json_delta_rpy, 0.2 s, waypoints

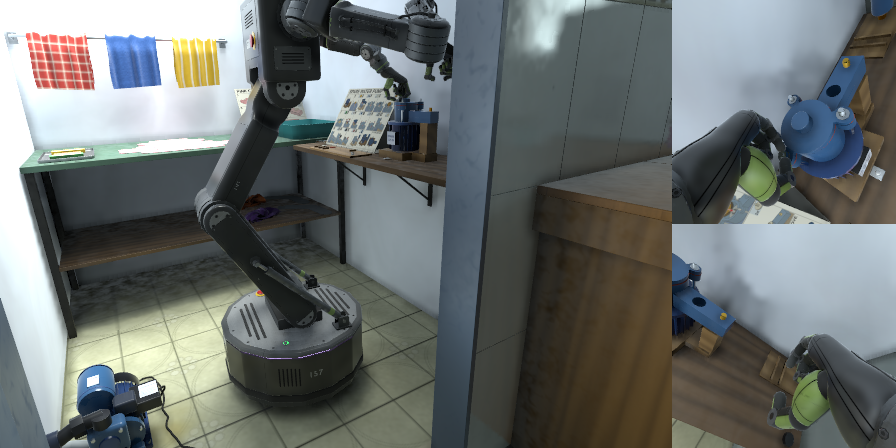R 473 -184 1036, 0 0 -100, 99 14 0, 23, tips 17 21 106, 17 73 107, 6 44 74, -10 40 66, -21 39 60. L 525 161 968, 0 1 -100, -92 39 1, 2, tips 18 -34 106, 18 -59 107, 7 -43 66, -10 -40 59, -21 -40 53. Base. Camera -329 -1296 1027, 35 88 -32, 93 -38 -3

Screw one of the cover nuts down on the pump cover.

{"right": {"position": {"x": 0.0, "y": -0.1, "z": -0.1}, "grip": 0.25, "thumb": {"thumb_x": 0.0, "thumb_y": -0.1, "thumb_z": 0.0}, "index": {"index_x": -0.4, "index_y": 0.8, "index_z": 0.3}, "middle": {"middle_x": 0.0, "middle_y": 0.0, "middle_z": 0.1}, "ring": {"ring_x": 0.0, "ring_y": 0.0, "ring_z": -0.2}, "little": {"little_x": 0.2, "little_y": 0.0, "little_z": 0.1}}, "left": {"position": {"x": 1.6, "y": 1.0, "z": -1.0}, "rotation": {"roll": -0.4, "pitch": -0.2, "yaw": -17.0}, "grip": 0.00, "thumb": {"thumb_x": 0.2, "thumb_y": -6.3, "thumb_z": -3.2}, "index": {"index_x": 0.7, "index_y": 5.2, "index_z": -3.4}, "middle": {"middle_x": 0.0, "middle_y": 0.0, "middle_z": -1.5}, "ring": {"ring_x": -0.1, "ring_y": -0.8, "ring_z": -1.6}, "little": {"little_x": 0.2, "little_y": -0.6, "little_z": -0.8}}, "base": {"forward": 0.1, "left": 0.0, "turn_left": 0.0}}
